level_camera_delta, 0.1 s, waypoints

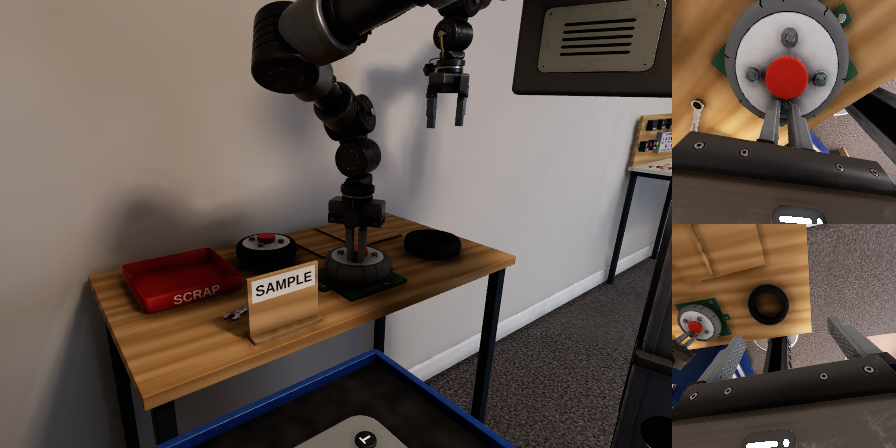R 286 85 1144, 0 100 0, 76 0 65, 110. L 46 340 851, 0 100 0, 95 0 -30, 12. Base. Camera 1255, 0 30 95, 100 -1 0

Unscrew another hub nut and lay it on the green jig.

R500500500500501501500 L501500500500432500488 B500500500
